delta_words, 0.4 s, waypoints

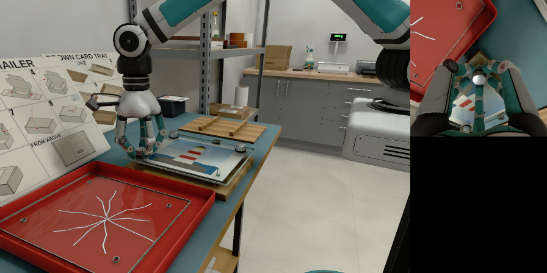R -154 254 597, 1 100 0, 55 0 83, 37, tips 0 -26 146, 25 -8 146, 17 21 146, -15 22 146, -25 -9 146. Base. Camera 315, 1 34 94, 100 -3 0

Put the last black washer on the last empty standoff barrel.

R up 19 near 1 ccw 4 open 3t500499501i502500501m500501501r498501500l498500501 B500500500
